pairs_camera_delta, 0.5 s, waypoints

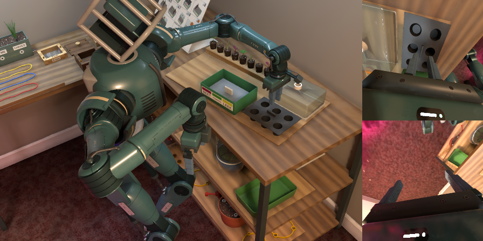R 44 104 1207, 7 74 67, 31 -66 69, 110. L 373 -84 1621, 7 74 67, -77 47 -44, 25. Base. Camera 1191, -7 -74 -67

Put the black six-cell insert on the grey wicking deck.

L: position x=+6 y=+55 z=+50 rotation rx=+0.4 ry=-0.3 rz=-0.5 | base forward=+0 left=+0 turn_left=+0.0
